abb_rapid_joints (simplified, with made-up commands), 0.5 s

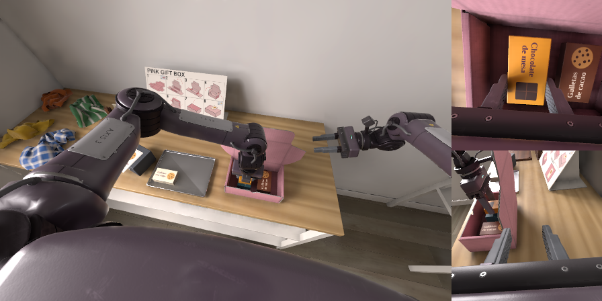R joints 76 46 -95 47 -64 69 8, 574 -253 1046, 0 92 -40, 100 0 0, 45. L joints 80 12 -107 91 -69 -21 169, 443 -6 921, 17 0 -98, 0 -100 0, 51. Torso joints 854. Base. Head 12 55. Camera 128 11 1554, 56 12 -82, 21 -98 0
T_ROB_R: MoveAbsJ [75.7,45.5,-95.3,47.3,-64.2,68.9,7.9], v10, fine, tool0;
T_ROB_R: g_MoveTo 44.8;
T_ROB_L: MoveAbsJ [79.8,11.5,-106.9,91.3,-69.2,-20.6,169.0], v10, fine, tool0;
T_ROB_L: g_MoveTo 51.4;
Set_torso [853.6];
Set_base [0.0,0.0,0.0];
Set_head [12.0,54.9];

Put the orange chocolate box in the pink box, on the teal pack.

T_ROB_R: MoveAbsJ [75.7,45.4,-95.6,47.1,-64.1,69.2,7.9], v10, fine, tool0;
T_ROB_R: g_MoveTo 45.3;
T_ROB_L: MoveAbsJ [78.3,11.4,-107.7,89.9,-67.5,-21.7,167.7], v30, fine, tool0;
T_ROB_L: g_MoveTo 45.5;
Set_base [0.0,0.1,0.0];
